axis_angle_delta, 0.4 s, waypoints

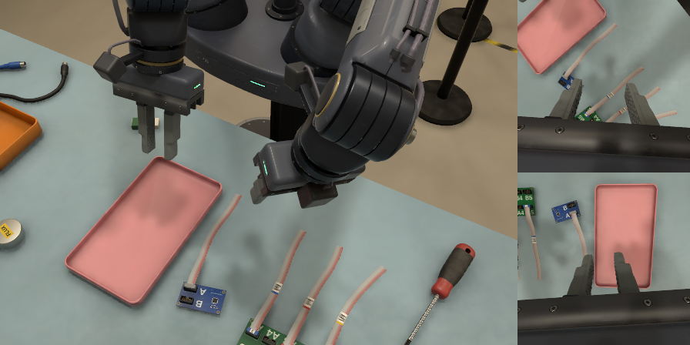R 529 124 201, 32 9 -94, 17 -99 -3, 25. L 507 310 209, -8 -40 -91, -77 60 -20, 53. Camera 827 485 719, -51 -33 -79, -54 84 0

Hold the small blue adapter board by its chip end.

right position: 3.7 4.8 -5.1; rotation: 0.15 -0.91 0.40 11.6; gripper: 2.6
left position: 5.7 -2.1 -6.7; rotation: -0.37 0.25 0.90 27.6
